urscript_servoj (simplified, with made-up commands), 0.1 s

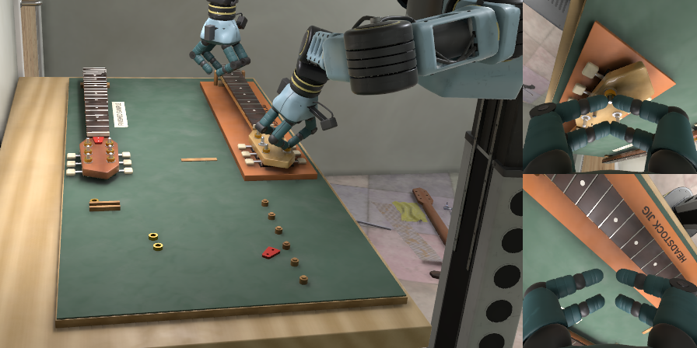R joints 113 55 -122 104 -81 74 82, 474 -265 102, 0 0 -100, -78 63 0, 13, tips 19 -15 109, 19 15 109, -19 14 109, -19 -14 109. L joints 87 40 -105 130 -118 63 136, 372 31 59, 24 -28 -93, 77 64 0, 4, tips 19 10 109, 19 -10 109, -19 -5 107, -19 6 107. Torso joints 720. Base. Camera 580 1346 574, -12 -91 -40, -99 10 7
right: servoj([1.9679, 0.9617, -2.1363, 1.8116, -1.4073, 1.2924, 1.4393])
right: rq_move(225)
right: set_thumb([0.019, -0.015, 0.109])
right: set_index([0.019, 0.015, 0.109])
right: set_middle([-0.019, 0.014, 0.109])
right: set_ring([-0.019, -0.014, 0.109])
left: servoj([1.5196, 0.6996, -1.8246, 2.2699, -2.0661, 1.1073, 2.3745])
left: rq_move(246)
left: set_thumb([0.019, 0.010, 0.109])
left: set_index([0.019, -0.010, 0.109])
left: set_middle([-0.019, -0.005, 0.107])
left: set_ring([-0.019, 0.006, 0.107])
set_torso([0.720])
set_base([0.000, 0.000, 0.0000])

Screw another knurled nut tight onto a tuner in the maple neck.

right: servoj([1.9647, 0.9604, -2.1376, 1.8111, -1.4095, 1.2888, 1.4403])
right: set_thumb([0.019, -0.015, 0.110])
right: set_index([0.019, 0.014, 0.109])
left: servoj([1.5478, 0.7299, -1.8401, 2.1742, -1.7370, 0.9729, 1.5207])
left: rq_move(255)
left: set_thumb([0.019, 0.005, 0.105])
left: set_index([0.019, -0.001, 0.103])
left: set_middle([-0.019, -0.001, 0.104])
left: set_ring([-0.019, 0.001, 0.103])
set_torso([0.722])
set_base([0.000, 0.000, 0.0004])
